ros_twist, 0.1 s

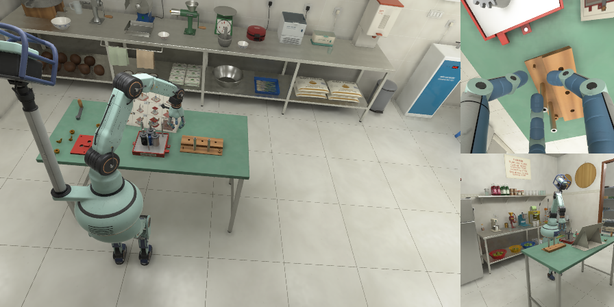R 403 -310 189, 0 0 -100, 60 -80 -1, 29, tips 0 -22 147, 19 11 146, -20 11 147. Base. Camera -977 -458 1437, 68 -11 -73, -3 -99 11

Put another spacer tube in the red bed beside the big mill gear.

twist: {linear: {x: -0.064, y: -0.233, z: -0.078}, angular: {x: 0.00, y: 0.00, z: 0.00}}
gripper: {position: 0.028}
thumb: {thumb_x: 0.000, thumb_y: 0.000, thumb_z: 0.000}
index: {index_x: 0.000, index_y: 0.000, index_z: 0.000}
middle: {middle_x: 0.000, middle_y: 0.000, middle_z: 0.000}
cmd_vel: {linear: {x: 0.000, y: 0.000}, angular: {z: 0.00}}
